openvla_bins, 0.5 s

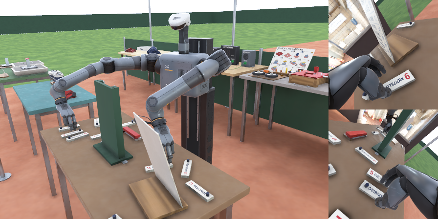R -526 97 1441, 3 94 35, 59 27 -76, 45, tips 16 16 124, 26 77 125, 6 77 125, -13 40 67. L -6 207 1088, 5 94 34, -41 -29 86, 44, tips 17 -17 124, 26 -77 125, 6 -77 125, -13 -40 67. Base. Camera 612, -3 -94 -34

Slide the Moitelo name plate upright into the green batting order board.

128 128 128 128 128 128 119 128 128 128 128 128 128 128 128 128 128 128 128 118 131 126 131 123 130 118 128 128 128 128 128 128 128 128 128 128 128 128 128 128 128
